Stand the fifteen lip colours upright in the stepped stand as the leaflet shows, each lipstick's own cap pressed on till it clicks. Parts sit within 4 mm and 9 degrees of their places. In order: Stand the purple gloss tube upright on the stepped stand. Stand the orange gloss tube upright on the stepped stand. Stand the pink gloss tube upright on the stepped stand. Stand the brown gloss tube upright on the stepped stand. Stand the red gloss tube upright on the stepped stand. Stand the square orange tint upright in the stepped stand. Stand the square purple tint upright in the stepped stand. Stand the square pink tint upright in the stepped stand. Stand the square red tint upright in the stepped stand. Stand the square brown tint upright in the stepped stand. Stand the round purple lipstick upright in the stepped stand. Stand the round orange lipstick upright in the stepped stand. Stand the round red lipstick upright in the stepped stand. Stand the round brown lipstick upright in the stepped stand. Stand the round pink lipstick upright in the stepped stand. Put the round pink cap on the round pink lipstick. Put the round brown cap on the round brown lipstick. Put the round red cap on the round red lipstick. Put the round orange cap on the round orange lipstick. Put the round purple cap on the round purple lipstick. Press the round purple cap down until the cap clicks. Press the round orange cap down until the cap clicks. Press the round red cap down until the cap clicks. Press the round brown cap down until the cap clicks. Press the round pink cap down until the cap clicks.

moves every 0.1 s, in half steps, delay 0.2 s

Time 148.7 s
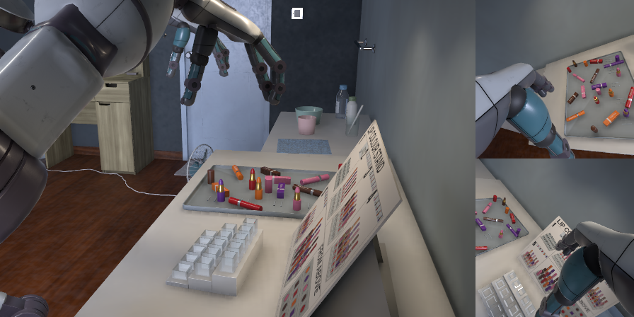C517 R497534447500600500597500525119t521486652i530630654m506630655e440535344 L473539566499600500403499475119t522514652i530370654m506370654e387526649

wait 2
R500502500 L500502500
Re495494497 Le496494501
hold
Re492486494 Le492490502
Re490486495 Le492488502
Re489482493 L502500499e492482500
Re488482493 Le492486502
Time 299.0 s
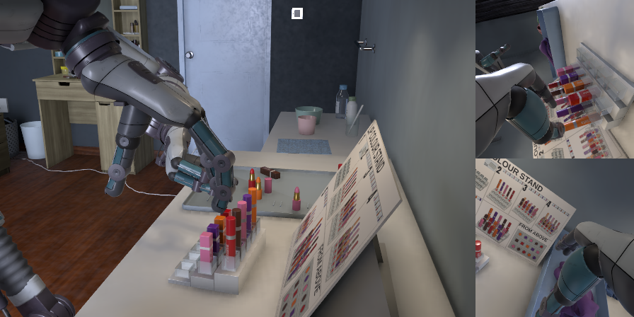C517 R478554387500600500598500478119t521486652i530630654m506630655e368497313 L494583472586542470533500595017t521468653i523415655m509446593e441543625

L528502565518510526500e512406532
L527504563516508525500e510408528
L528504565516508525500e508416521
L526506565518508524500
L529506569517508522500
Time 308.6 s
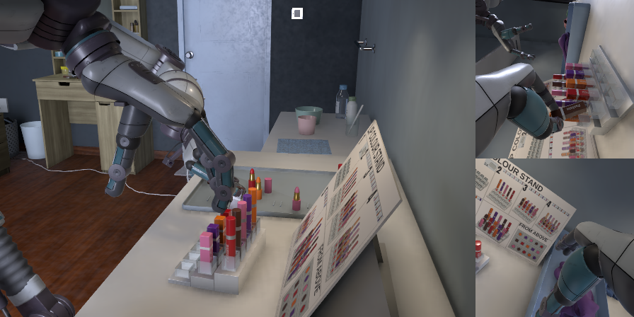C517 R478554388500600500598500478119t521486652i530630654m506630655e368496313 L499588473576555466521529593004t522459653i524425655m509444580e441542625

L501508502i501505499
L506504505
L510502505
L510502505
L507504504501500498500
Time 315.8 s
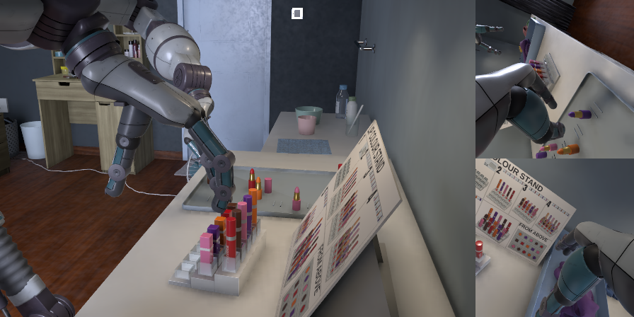C517 R478554387500600500598500478119t521486652i530630654m506630655e368496313 L488594528555582485526500597018t521469653i523415655m509445593e418500649

L500500500
hold
hold
L501514502t500498500i500503500
L501530502t500496499i500505499m499500499
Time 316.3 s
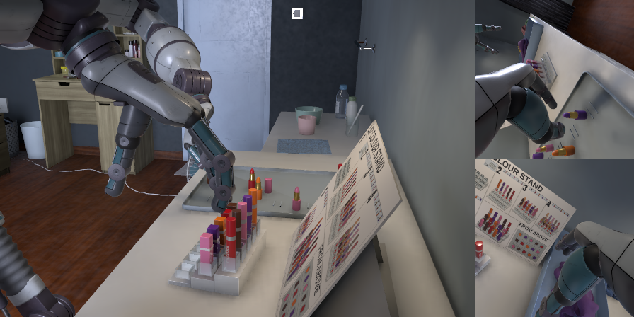C517 R478554387500600500598500478119t521486652i530630654m506630655e368496313 L488596528555582485526500597018t521469653i523415655m509445593e418500649

L500540500t500499500i500502500m499500500
L499540498t500499500
L500534500
L498526501
L498512501
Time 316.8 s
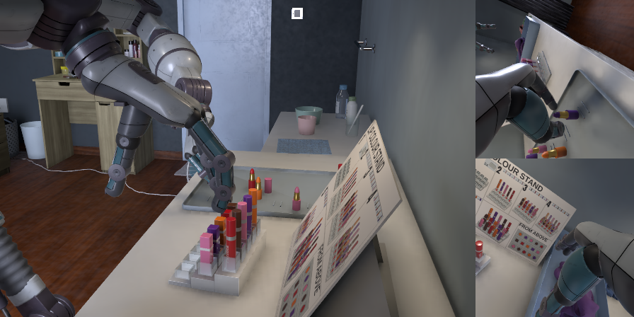C517 R478554387500600500598500478119t521486652i530630654m506630655e368496313 L488604528555582485526500597015t521467653i523418655m508445593e421503648

L500504500
hold
hold
Lt500498500i501503500
Lt500495500i501506500
hold
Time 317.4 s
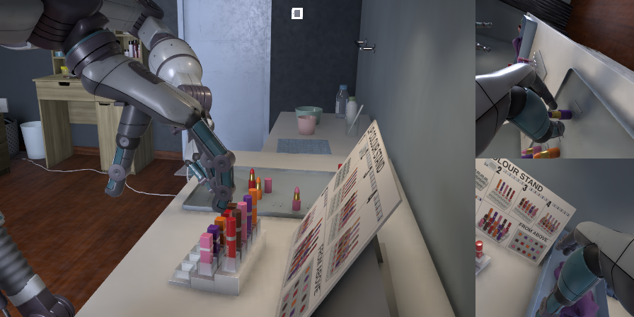C517 R478554387500600500598500478119t521486652i530630654m506630655e368496313 L488606528555582485526500597014t522466653i523418655m508445593e422504647

Lt499495500i500506500
Lt500496500i501506500
Lt500496500i501506500
Lt500495500i501506500
Lt500498499i500503499
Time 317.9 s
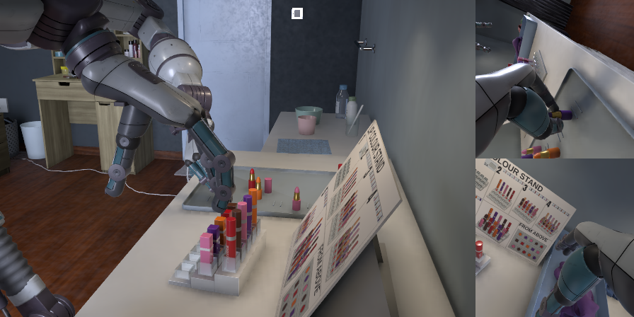C517 R478554387500600500598500478119t521486652i530630654m506630655e368496313 L488606528555582485526500597003t521460653i524427656m508445593e422504647

Lt501495498i501506497m501500498
Lt501492497i501509496m501501496
L500496500
L500472500t501495499i501505499m500500496
L498444494t501497499i501503499m500500496
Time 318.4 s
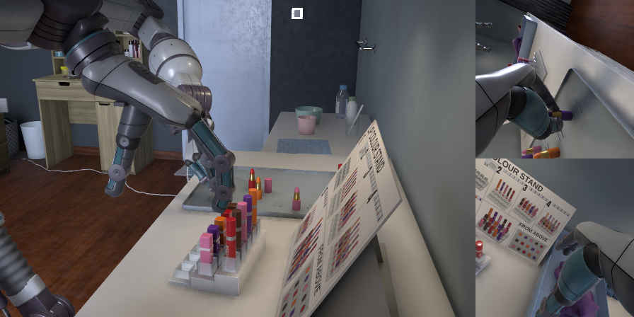C517 R478554387500600500598500478119t521486652i530630654m506630655e368496313 L488606528555582485526500597001t521458653i524429654m509446590e421504647

L494426473496500499500m500500496
L490426447493500496500i500504499m500500496
L487450414488502495500e535518485
L483476393486502494500e560538472
L482492382486502494500t501496499
